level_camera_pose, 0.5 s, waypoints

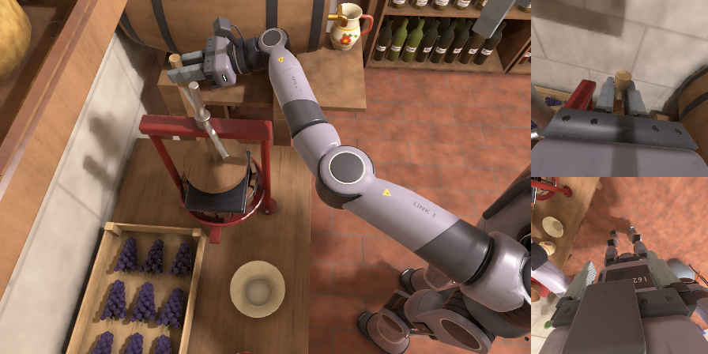R 354 345 466, 0 100 0, 76 0 65, 94. L -194 511 526, -98 22 -1, -1 0 100, 22. Camera 987, -2 88 47, 100 2 0
R588586366500600500576500565094 L452628381402522499499500600022

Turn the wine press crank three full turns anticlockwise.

R588586367500600500576500565094 L443628374402514490490500599048
